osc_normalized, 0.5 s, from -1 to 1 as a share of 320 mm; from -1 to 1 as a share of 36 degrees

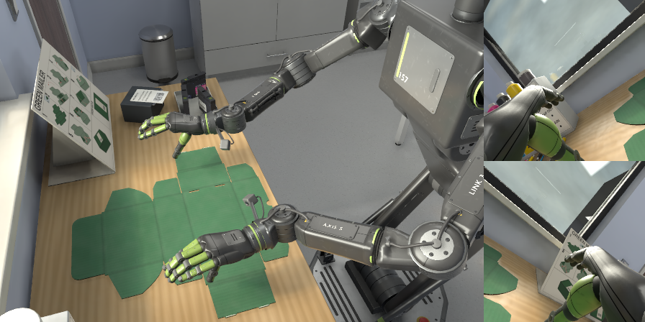R 692 -252 910, 71 -15 -69, 69 -10 72, 96, tips 15 -12 123, 21 106 124, 4 106 125, -13 107 122, -28 104 102. L 692 179 905, 70 14 -70, -70 -6 -72, 96, tips 15 12 123, 21 -106 124, 4 -106 125, -13 -107 122, -28 -104 102. Base. Camera 723 672 1641, -21 -72 -66, -96 29 -1

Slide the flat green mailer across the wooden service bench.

[0.045, -0.003, -0.097, -0.004, 0.004, -0.001, -1.00, 0.000, 0.000, 0.000, 0.000, 0.000, 0.000, 0.000, 0.000, 0.000, 0.000, 0.000, 0.000, 0.000, 0.000, 0.000, 0.046, -0.003, -0.097, 0.000, 0.000, 0.000, -1.00, 0.000, 0.000, 0.000, 0.000, 0.000, 0.000, 0.000, 0.000, 0.000, 0.000, 0.000, 0.000, 0.000, 0.000, 0.000, 0.000, 0.000, 0.000]
